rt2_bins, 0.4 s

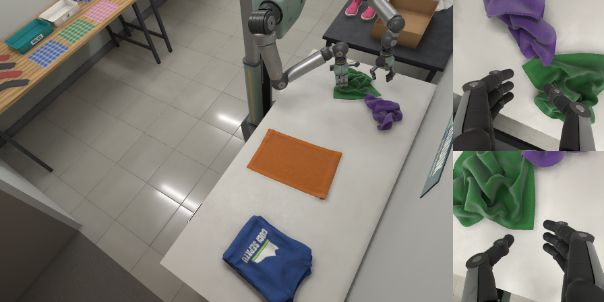R 456 -10 936, 16 8 -98, 47 -88 1, 49, tips 0 -34 145, 23 33 146, 0 33 147, -23 33 146. L 643 118 933, 15 -10 -98, -93 -35 -10, 50, tips 0 35 145, 23 -33 146, 0 -33 146, -23 -34 146. Base. Camera 751 -1327 2266, -39 37 -84, 82 55 -14

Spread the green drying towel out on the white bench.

0 128 131 125 133 133 116 153 128 128 128 128 128 128 128 128 128 128 128 128 133 127 123 126 134 137 154 128 128 128 128 128 128 128 128 128 128 128 128 128 128 128
